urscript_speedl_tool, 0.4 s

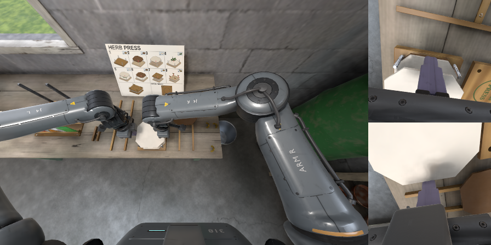R -91 638 190, 1 100 0, -1 0 100, 0. L -269 637 188, -1 100 -1, -1 1 100, 0. Base. Head 0 69. Camera 728, 0 93 37, 100 0 0

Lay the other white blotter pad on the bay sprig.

speedl(in_tool([0.005, 0.000, 0.007, 0.00, 0.00, 0.00]), a=5) # right
rq_move(255) # right
speedl(in_tool([0.004, 0.002, 0.007, 0.01, 0.01, 0.02]), a=5) # left
rq_move(255) # left
set_base([0.000, 0.000, 0.000])
set_head([0.00, 0.00])
